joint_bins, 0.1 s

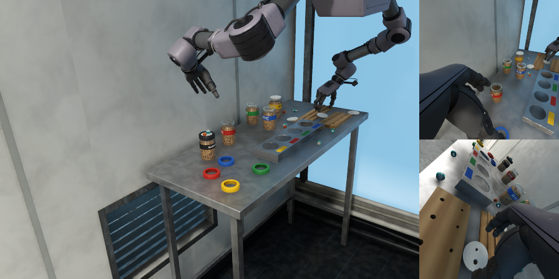R joints -23 39 85 89 -52 -104, 262 -409 56, 19 1 -98, 34 94 7, 69, tips 15 5 124, 24 89 125, 5 89 126, -11 40 66, -27 37 59. L joints -15 64 116 100 -61 -18, 351 331 321, -32 -38 -87, -77 64 0, 96, tips 15 12 123, 26 -105 124, 5 -106 125, -16 -106 122, -40 -102 103. Torso joints 742. Base. Camera -517 1300 687, 63 -67 -39, -75 -66 -7

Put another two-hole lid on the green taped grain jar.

128 128 128 128 128 128 184 128 128 128 128 128 128 128 128 128 128 128 128 128 128 128 128 128 128 128 128 128 255 128 128 128 128 128 128 128 128 128 128 128 128 128 128 128 128 128 128 128
